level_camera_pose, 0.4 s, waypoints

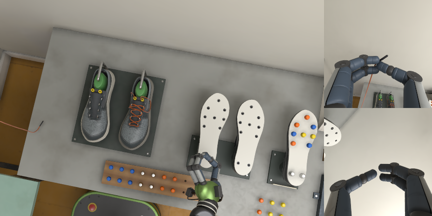R 108 1106 12, -12 6 99, -74 -67 -5, 3, tips 0 -11 130, 12 10 131, -12 10 131. L -495 552 139, 19 22 96, 98 -14 -16, 0, tips 0 5 129, 12 -6 131, -12 -4 130. Base. Camera 1452, -1 99 13, 100 1 0
R527777253488506599426433495003t500500500i500500500m500500500 L376638285519522596598486484000t500500500i500500500m500500500 B500500500

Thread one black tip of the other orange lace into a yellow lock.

R527776253487505599426433494003t500499501m500501499 L376638284520522595598486483000t500497498i500503498m500501499
